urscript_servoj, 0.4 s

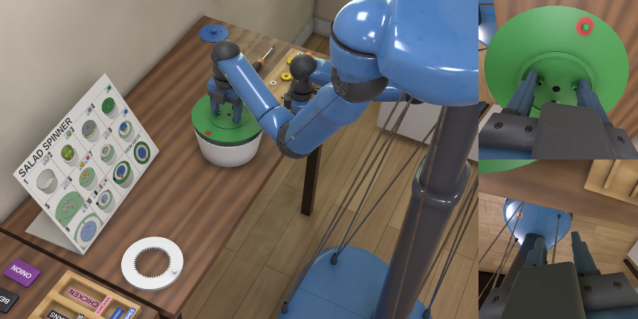R joints -24 -13 118 0 -105 0, 327 -107 95, 0 0 -100, 41 -91 0, 40. L joints -26 21 87 0 -108 117, 509 5 152, 0 0 -100, 100 1 0, 62. Torso joints 832. Base. Camera -179 1187 1458, 32 -59 -74, -88 -48 0
servoj([-0.4150, -0.2304, 2.0575, 0.0003, -1.8255, -0.0037]) # right
rq_move(147) # right
servoj([-0.4570, 0.3656, 1.5268, -0.0003, -1.8919, 2.0392]) # left
rq_move(86) # left
set_torso([0.832])
set_base([0.000, 0.000, 0.0000])

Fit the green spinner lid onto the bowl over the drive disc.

servoj([-0.4568, 0.3584, 1.4800, 0.0001, -1.8375, 2.0389]) # left
rq_move(113) # left
